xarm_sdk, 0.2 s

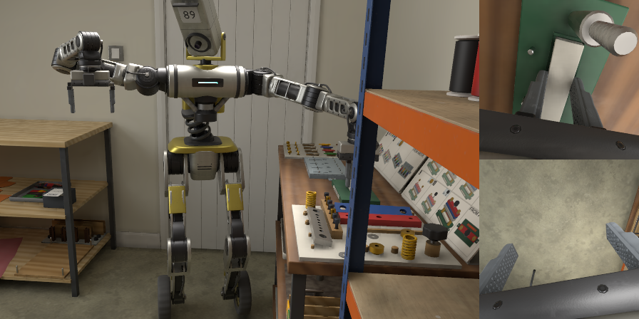R 291 -391 221, 0 0 -100, 0 100 0, 110. L 603 378 39, 0 -1 -100, -25 -97 1, 29. Base. Camera 1696 -182 399, -95 19 -24, 19 98 2
right.set_servo_cartesian([290.7, -391.4, 220.8, 180.0, 0.0, 180.0])
right.set_gripper_position(850)
left.set_servo_cartesian([603.3, 378.0, 39.4, 179.5, -0.2, -14.5])
left.set_gripper_position(224)
base.move(0.0, 0.0, 0.0)

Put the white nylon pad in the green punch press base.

right.set_servo_cartesian([290.9, -391.2, 220.8, 180.0, 0.0, 180.0])
left.set_servo_cartesian([602.6, 378.6, 37.4, 179.7, 0.2, -14.5])
left.set_gripper_position(302)
